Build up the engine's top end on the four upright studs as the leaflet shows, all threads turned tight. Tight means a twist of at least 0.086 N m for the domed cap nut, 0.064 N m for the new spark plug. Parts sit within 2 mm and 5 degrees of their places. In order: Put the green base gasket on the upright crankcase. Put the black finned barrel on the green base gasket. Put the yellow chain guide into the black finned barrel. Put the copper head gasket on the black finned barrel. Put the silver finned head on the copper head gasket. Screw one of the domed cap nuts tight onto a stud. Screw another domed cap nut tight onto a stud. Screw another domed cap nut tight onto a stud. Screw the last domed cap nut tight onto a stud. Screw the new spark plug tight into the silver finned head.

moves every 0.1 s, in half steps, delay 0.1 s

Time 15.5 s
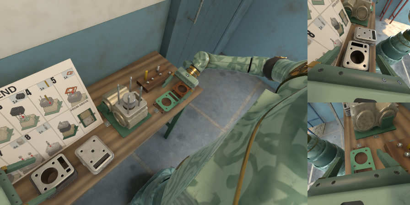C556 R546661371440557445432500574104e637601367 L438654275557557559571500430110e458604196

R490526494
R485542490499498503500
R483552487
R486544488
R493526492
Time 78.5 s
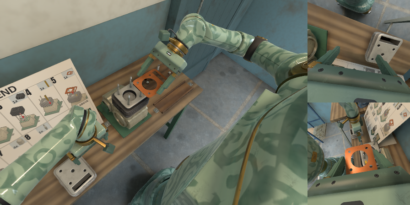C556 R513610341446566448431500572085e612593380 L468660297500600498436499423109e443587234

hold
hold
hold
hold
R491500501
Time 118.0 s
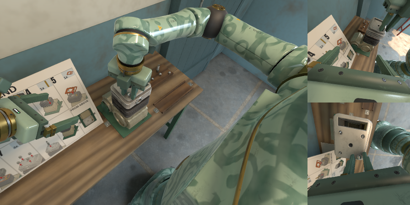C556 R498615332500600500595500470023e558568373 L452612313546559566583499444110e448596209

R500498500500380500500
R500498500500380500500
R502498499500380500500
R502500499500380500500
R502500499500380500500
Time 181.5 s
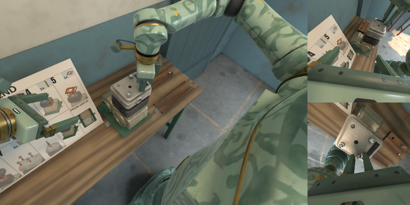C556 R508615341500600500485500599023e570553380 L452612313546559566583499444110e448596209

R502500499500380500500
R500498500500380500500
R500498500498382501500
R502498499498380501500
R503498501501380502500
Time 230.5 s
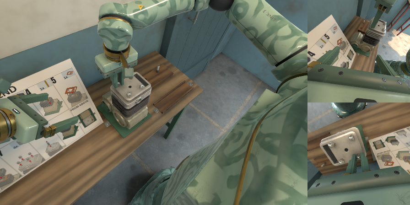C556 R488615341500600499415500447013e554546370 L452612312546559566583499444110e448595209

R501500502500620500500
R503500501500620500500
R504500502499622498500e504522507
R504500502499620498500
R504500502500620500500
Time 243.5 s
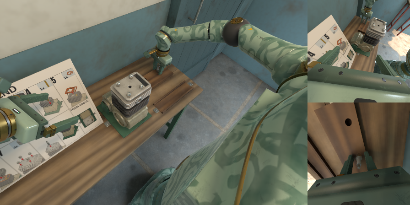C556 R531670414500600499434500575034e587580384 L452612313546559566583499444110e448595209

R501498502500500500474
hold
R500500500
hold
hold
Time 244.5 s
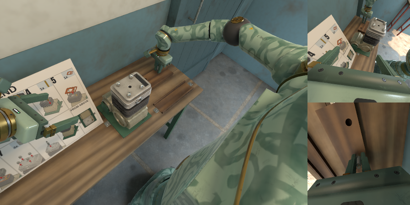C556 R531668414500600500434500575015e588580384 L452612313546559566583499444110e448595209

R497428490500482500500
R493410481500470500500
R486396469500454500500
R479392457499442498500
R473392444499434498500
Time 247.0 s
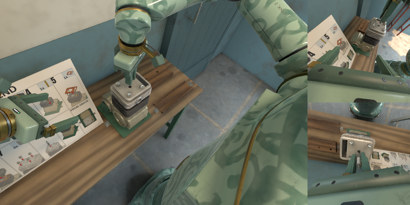C556 R498608342500600500460500408015e562540373 L452612313546559566583499444110e448595209

hold
R502506499
R502512499499500503500
R500516500
R500516500
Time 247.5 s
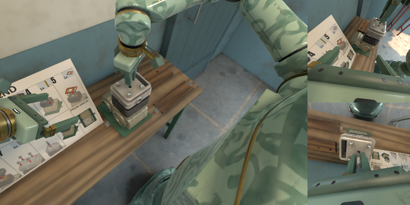C556 R498610341500600500460500408015e562541374 L452612312546559566583499444110e448595209

R500516500
R502514499
R502514499
R500512500500508500500
R500506500500546500500
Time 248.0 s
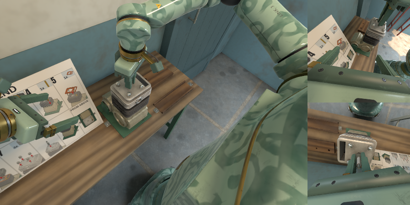C556 R498614342499600500460500408015e562543374 L452612312546559566583499444110e448595209

R500504500500588500500
R500504500500610500500
R500504500498614501500
R500504500498616501500
R500504500500616500500
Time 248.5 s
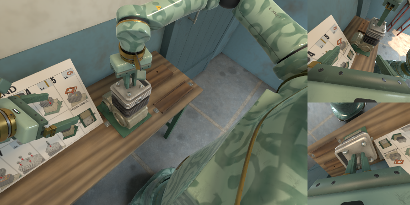C556 R498614341499600500409499458015e562546375 L452612312546559566583499444110e448595209

R500504500500616500500e500526504
R500504500498616501500
R500504500498616501500
R500504500500616500500
R500504500500616500500
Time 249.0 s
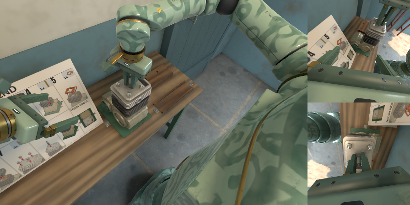C556 R498614341499600500418500558015e562551376 L452612312546559566583499444110e448595209

R500504500498616501500
R500504500498616501500
R500504500500616500500
R500504500500616500500
R502504499498616501500
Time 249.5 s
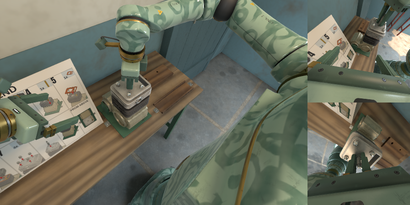C556 R498614342500600500509500600015e562556376 L452612312546559566583499444110e448595209

R502504499498616501500e501536502
R502504499500616500500
R501504497499616498500
R499504498498616501500
R499504498498616501500
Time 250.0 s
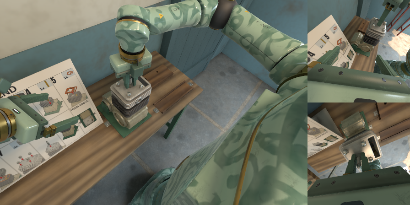C556 R498614342500600500591500542015e562563377 L452612313546559566583499444110e448596209

R499504498498616501500
R499504498498616501500
R499504498498616501500e500540493
R499504498498616501500e499530494
R499502498498610501500
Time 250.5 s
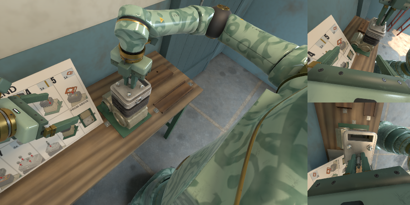C556 R498614342500600500582500443015e562571376 L452612312546559566583499444110e448595209

R499498498498570501500
R499494498
hold
hold
R499494498500452500511
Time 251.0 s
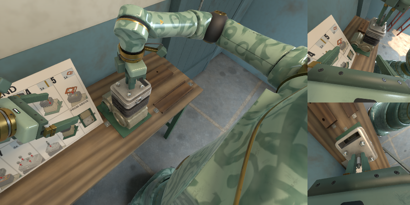C556 R499614342500600500543500410015e562574375 L452612313546559566583499444110e448596209

R499496498500404500500
R500498500500382500500
R501500502498380501500
R502498499498380501500
R502498499500382500500
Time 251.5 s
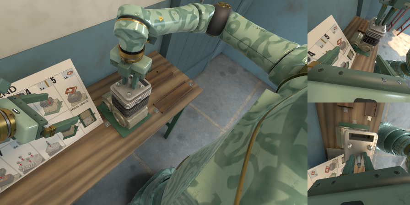C556 R498614342500600500594500465026e562567376 L452612312546559566583499444110e448595209

R502498499501380502500
R500498500501380502500
R500500500500380500500
R502500499500380500500
R502498499500380500500
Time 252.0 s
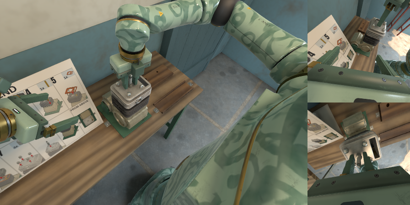C556 R498614342499600500575500567026e562559377 L452612313546559566583499444110e448595209

R502498499500380500500
R500498500500382500500
R500498500500380500500e502484499
R500498500501380502500
R502500499500380500500
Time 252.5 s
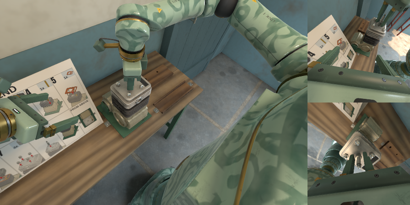C556 R498614342500600500475500597026e562552376 L452612313546559566583499444110e448595209

R502500499500380500500
R500500500500380500500
R500498500500380500500
R502498499500382500500
R502498499500380500500
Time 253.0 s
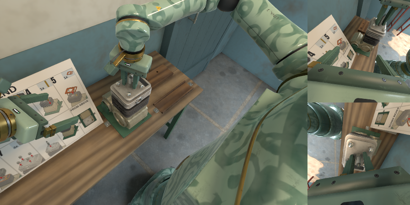C556 R498614342500600500403500522026e562547375 L452612313546559566583499444110e448595209

R500498500500382500500
R500500500500382500500
R502498499500388500500
R502500499500428500500
R502498499500472500500
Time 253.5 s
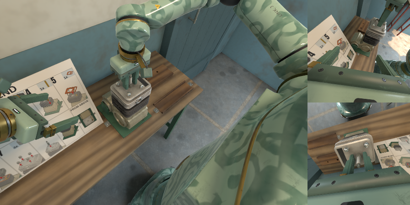C556 R498614342500600500434500425026e561543374 L452612313546559566583499444110e448595209

hold
hold
R500500500500550500483
R500500500500598500500e504516507
R500500500500620500500
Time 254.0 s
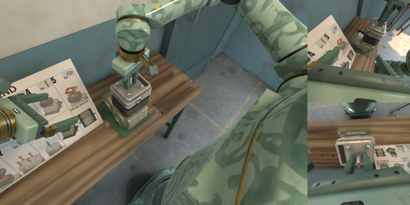C556 R498614342500600500434500425016e561543374 L452612312546559566583499444110e448595209

R500500500500620500500
R500500500500620500500
R500500500498620501500
R500500500498622501500
R500500500500622500500
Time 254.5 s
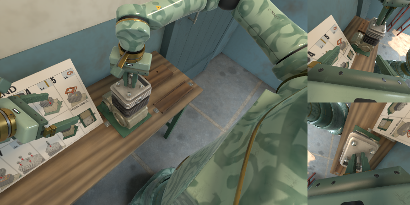C556 R498614342500600500403500524015e562547375 L452612312546559566583499444110e448596209

R500500500500620500500e500528504
R500500500500618500500
R500500500500620500500
R500500500500620500500
R500500500500620500500
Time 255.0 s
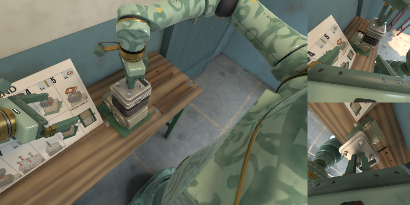C556 R498614342500600500477500597015e562553376 L452612312546559566583499444110e448596209

R500500500500620500500
R500500500500620500500
R500500500500618500500
R500500500498618501500
R500500500498620501500
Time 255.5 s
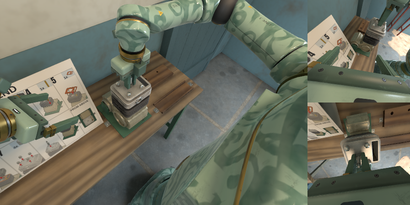C556 R498614342500600500575500566015e562559377 L452612312546559566583499444110e448596209

R500500500500620500500
R500500500500620500500e498536497
R500500500500618500500
R500500500498620501500
R500500500498620501500
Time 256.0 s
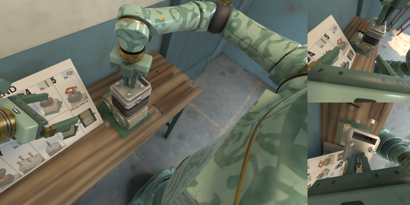C556 R498614342500600500593500464015e562567376 L452612312546559566583499444110e448596209

R500500500498612501500
R500500500500570500500
R500500500500526500500
hold
hold
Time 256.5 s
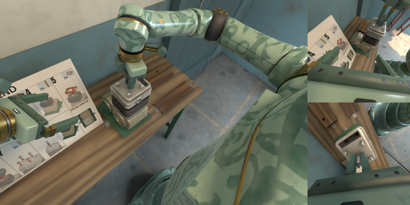C556 R498614342500600500543500410015e562572375 L452612312546559566583499444110e448596209

R500500500500452500511
R500502500500402500500
R500500500500382500500
R502498499500380500500
R502498499500382500500
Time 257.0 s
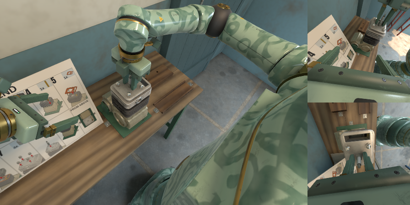C556 R498614342500600500584500446026e562568376 L452612313546559566583499444110e448596209

R502500499500380500500
R502500499500380500500
R502498499500382500500e500478500
R500498500501382502500
R500498500500380500500
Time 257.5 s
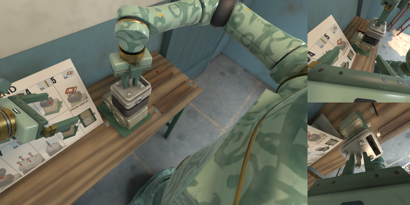C556 R498614342500600500587500549026e562560377 L452612313546559566583499444110e448595209

R502498499500380500500
R502498499500382500500
R502500499500380500500
R500498500500380500500
R500498500498380501500
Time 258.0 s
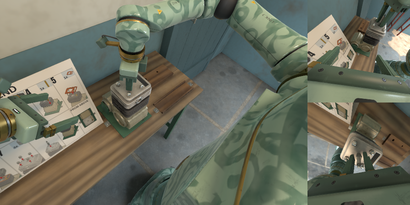C556 R498614342500600500497500600026e562553376 L452612313546559566583499444110e448595209

R500500500498382501500
R502500499501380502500
R502498499501380502500
R502498499500380500500e498488497
R500498500500382500500
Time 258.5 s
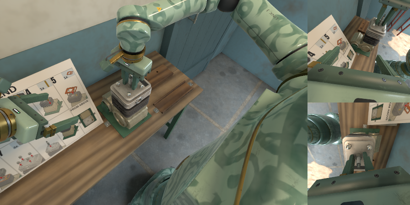C556 R498614342499600500410499543026e562548375 L452612313546559566583499444110e448595209

R500498500500380500500
R500498500500380500500
R502500499500380500500
R502498499501390502500
R502500499501430502500
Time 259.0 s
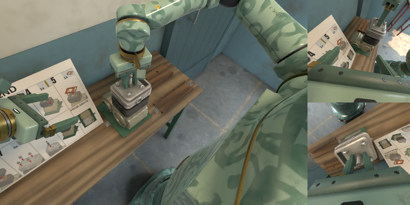C556 R498614342500600499420499439026e562544374 L452612312546559566583499444110e448595209

R500498500500472500500
R500498500
hold
R502500499500508500483
R502500499500548500500
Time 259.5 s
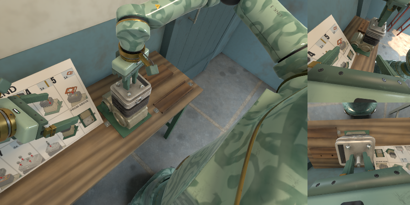C556 R498614342500600499443499418026e561543374 L452612313546559566583499444110e448595209

R500500500500592500500
R500500500500616500500
R500500500500620500500
R500500500500620500500
R500500500500620500500e500520504
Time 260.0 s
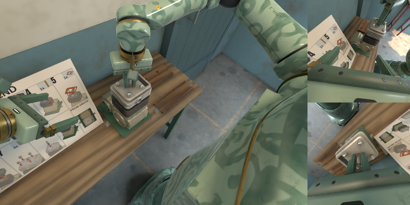C556 R498614342499600500402499481015e562545375 L452612312546559566583499444110e448595209

R500500500500620500500
R500500500500620500500
R500500500498620501500
R500500500498620501500
R500500500500620500500
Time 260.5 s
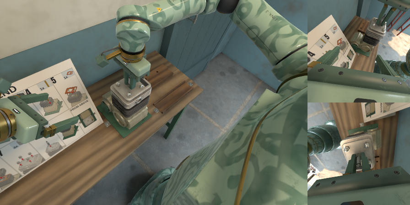C556 R498614342499600500438500578015e562550376 L452612312546559566583499444110e448595209

R500500500500620500500e499528503
R500500500500620500500
R500500500500620500500
R500500500498620501500
R500500500498620501500
